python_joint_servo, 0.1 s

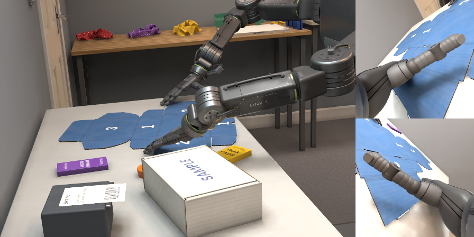R joints 94 53 -120 102 49 -29 62, 572 -203 781, 7 11 -99, 95 29 9, 81, tips 102 1 26, 22 122 80, 4 131 84, -15 123 81, -32 104 71. L joints 71 41 -79 50 112 -48 -43, 669 282 781, 2 -12 -99, -78 62 -9, 81, tips 103 -2 27, 23 -121 81, 4 -130 84, -15 -122 81, -32 -103 71. Torso joints 617. Base. Camera 809 1506 1270, -11 -95 -29, -99 14 -7
right.servo_j([1.648, 0.918, -2.098, 1.772, 0.854, -0.508, 1.077])
right.gripper.move(0.081)
right.move_thumb(0.102, 0.001, 0.026)
right.move_index(0.022, 0.122, 0.080)
right.move_middle(0.004, 0.131, 0.084)
right.move_ring(-0.015, 0.123, 0.081)
right.move_little(-0.032, 0.104, 0.071)
left.servo_j([1.243, 0.713, -1.371, 0.878, 1.948, -0.837, -0.757])
left.gripper.move(0.081)
left.move_thumb(0.103, -0.002, 0.027)
left.move_index(0.023, -0.121, 0.081)
left.move_middle(0.004, -0.130, 0.084)
left.move_ring(-0.015, -0.122, 0.081)
left.move_little(-0.032, -0.103, 0.071)
torso.move(0.617)
base.move(0.000, 0.000, 0.000)

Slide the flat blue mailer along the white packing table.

right.servo_j([1.659, 0.914, -2.107, 1.770, 0.875, -0.508, 1.066])
right.move_thumb(0.103, 0.000, 0.026)
right.move_middle(0.003, 0.131, 0.083)
right.move_ring(-0.015, 0.127, 0.074)
left.servo_j([1.247, 0.710, -1.371, 0.872, 1.944, -0.847, -0.754])
left.move_thumb(0.103, -0.001, 0.026)
left.move_index(0.023, -0.123, 0.077)
left.move_middle(0.004, -0.126, 0.088)
left.move_ring(-0.015, -0.122, 0.082)
